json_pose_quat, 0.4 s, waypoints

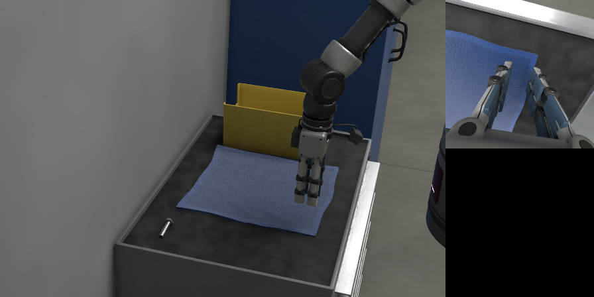R 434 278 93, 2 -1 -100, 2 100 -1, 32. Camera 254 1658 918, 23 -85 -47, -96 -28 4
{"arm": {"position": [0.434, 0.278, 0.093], "rotation": [0.009, 0.008, 1.000, -0.004], "gripper": 0.032}}

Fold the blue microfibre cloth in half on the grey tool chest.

{"arm": {"position": [0.426, 0.310, 0.040], "rotation": [0.001, 0.011, 1.000, 0.001]}}
